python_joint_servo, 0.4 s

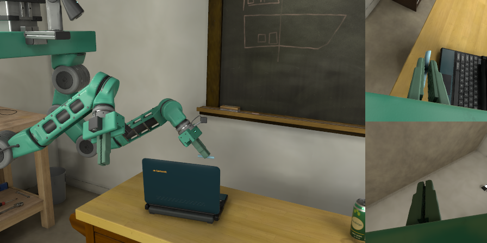R joints -28 -12 87 51 80 142 -143, 505 -146 277, 42 -52 -74, 91 18 39, 2. L joints 19 -17 48 90 157 95 -36, 546 402 135, 66 13 -74, 19 -98 0, 9. Torso joints 564. Base. Camera 1120 -807 634, -48 84 -26, 87 50 1
right.servo_j([-0.493, -0.206, 1.523, 0.890, 1.394, 2.481, -2.496])
right.gripper.move(0.002)
left.servo_j([0.337, -0.291, 0.832, 1.575, 2.739, 1.659, -0.625])
left.gripper.move(0.009)
torso.move(0.564)
base.move(0.000, 0.000, 0.000)

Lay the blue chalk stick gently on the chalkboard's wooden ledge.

right.servo_j([-0.494, -0.206, 1.523, 0.889, 1.393, 2.482, -2.496])
right.gripper.move(0.006)
left.servo_j([0.338, -0.291, 0.832, 1.574, 2.740, 1.660, -0.627])
left.gripper.move(0.007)
base.move(0.000, 0.067, 0.001)
